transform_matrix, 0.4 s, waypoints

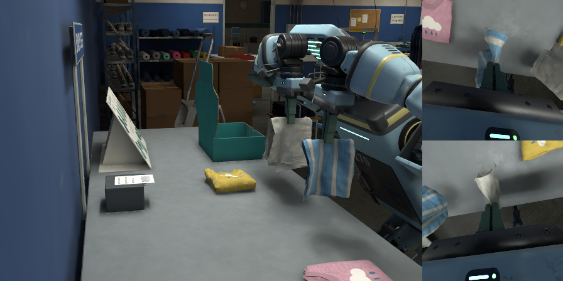R 401 23 259, 0 5 -100, 1 -100 -5, 2. L 398 247 259, 5 -8 -100, 1 -100 8, 3. Base. Camera 907 1220 515, -21 -95 -24, -98 22 0
right matrix: 1.000 0.009 0.000 0.401 0.009 -0.999 0.051 0.023 0.000 -0.051 -0.999 0.259; gripper: 0.002
left matrix: 0.999 0.007 0.045 0.398 0.011 -0.997 -0.081 0.247 0.044 0.081 -0.996 0.259; gripper: 0.003
base: 0.000 0.000 0.000

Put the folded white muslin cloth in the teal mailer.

right matrix: 1.000 0.008 -0.005 0.401 0.008 -0.998 0.061 0.023 -0.005 -0.061 -0.998 0.258
left matrix: 0.999 0.006 0.045 0.397 0.010 -0.997 -0.080 0.247 0.044 0.080 -0.996 0.258; gripper: 0.001
base: 0.000 -0.029 0.000
